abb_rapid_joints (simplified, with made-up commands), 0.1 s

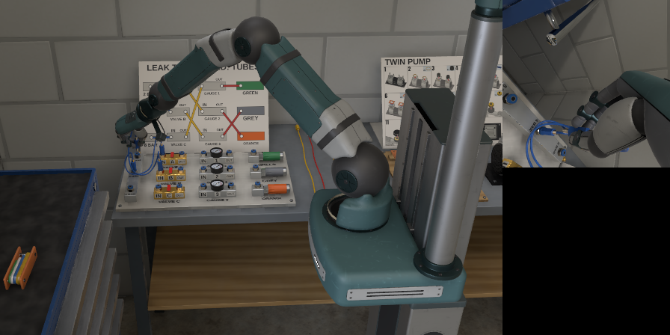R joints 42 45 86 3 -45, 574 -477 973, -8 -50 -86, 99 -13 -2, 5, tips 15 36 124, 23 54 125, 6 57 125. Torso joints 673. Base. Camera 347 1037 1797, -5 -85 -52, -100 6 0
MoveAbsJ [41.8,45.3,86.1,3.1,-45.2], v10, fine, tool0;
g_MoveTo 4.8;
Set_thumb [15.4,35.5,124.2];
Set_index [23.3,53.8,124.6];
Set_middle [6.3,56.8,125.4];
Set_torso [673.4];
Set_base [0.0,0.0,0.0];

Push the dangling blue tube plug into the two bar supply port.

MoveAbsJ [44.5,51.7,73.6,8.4,-44.8], v500, fine, tool0;
g_MoveTo 0.0;
Set_thumb [14.7,47.6,120.3];
Set_index [22.6,51.5,123.5];
Set_middle [5.8,48.8,121.5];
Set_base [0.1,0.0,0.0];
